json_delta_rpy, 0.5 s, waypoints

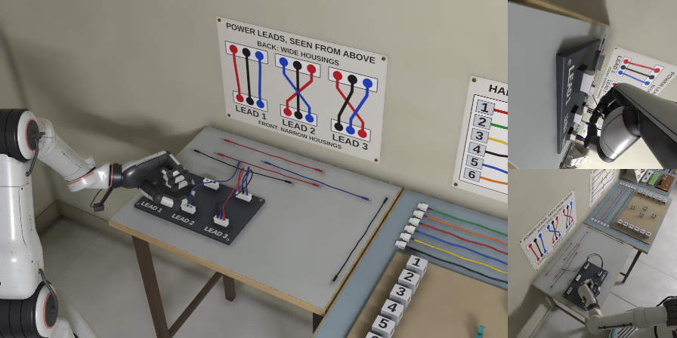R 569 155 848, 36 -87 -34, 92 38 0, 0, tips 24 56 155, 27 76 157, 9 64 89, -14 61 79, -31 59 72. Base. Camera -66 -1007 2030, 45 62 -64, 78 -62 -6

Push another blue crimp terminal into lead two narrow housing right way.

{"arm": {"position": {"x": -3.8, "y": 3.7, "z": -1.2}, "thumb": {"thumb_x": 1.2, "thumb_y": 6.0, "thumb_z": -2.0}, "index": {"index_x": 0.3, "index_y": -6.0, "index_z": -3.0}, "middle": {"middle_x": 0.0, "middle_y": 0.0, "middle_z": -0.1}, "ring": {"ring_x": 0.0, "ring_y": -0.5, "ring_z": 0.4}, "little": {"little_x": 1.0, "little_y": -0.7, "little_z": 0.9}}}
